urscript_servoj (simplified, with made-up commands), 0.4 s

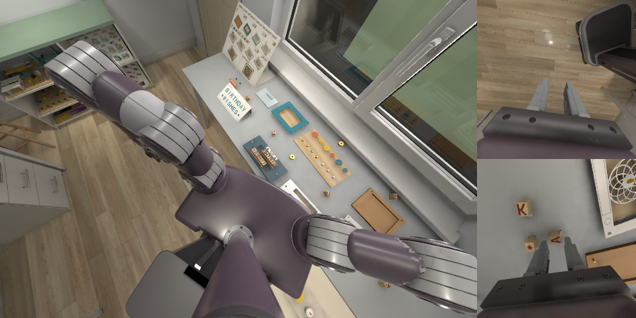R joints 76 56 21 75 0 28 -45, 169 -629 38, 0 0 -100, 52 86 0, 32. L joints 89 10 47 112 -1 12 61, 61 453 127, -1 -1 -100, -51 -86 1, 32. Torso joints 719. Base. Camera -11 27 818, 31 18 -93, 50 -87 0
right: servoj([1.3260, 0.9688, 0.3710, 1.3081, -0.0065, 0.4920, -0.7788])
right: rq_move(169)
left: servoj([1.5619, 0.1676, 0.8119, 1.9584, -0.0258, 0.2100, 1.0717])
left: rq_move(169)
set_torso([0.719])
set_base([0.000, 0.000, 0.0000])

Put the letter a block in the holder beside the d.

right: servoj([1.3262, 1.0252, 0.3758, 1.2699, -0.0046, 0.4658, -0.7814])
set_base([0.000, 0.000, 0.0005])
